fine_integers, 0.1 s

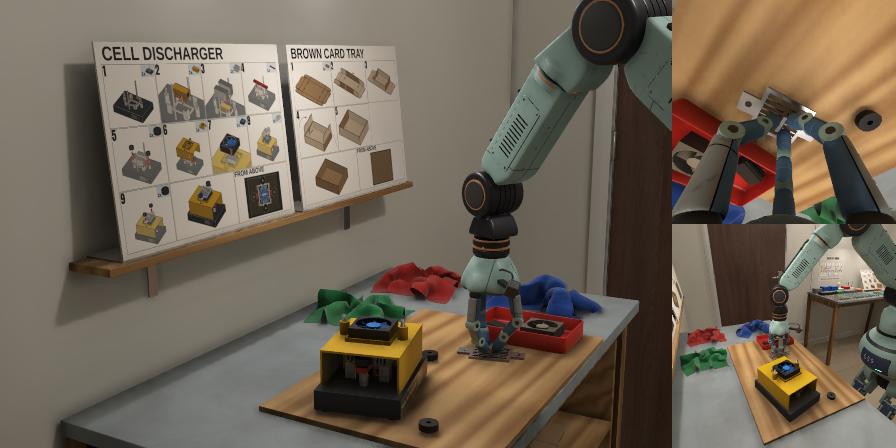R 450 -196 31, 0 1 -100, 97 23 0, 10, tips 0 -14 147, 10 6 147, -11 6 147. Base. Camera -24 1043 495, 52 -83 -20, -85 -53 -1
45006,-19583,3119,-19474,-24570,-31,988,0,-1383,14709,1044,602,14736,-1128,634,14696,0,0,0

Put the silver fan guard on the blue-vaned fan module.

44993,-19573,2988,-19450,-24601,-38,612,0,-1486,14656,998,522,14625,-624,338,14646,-2,-3,0
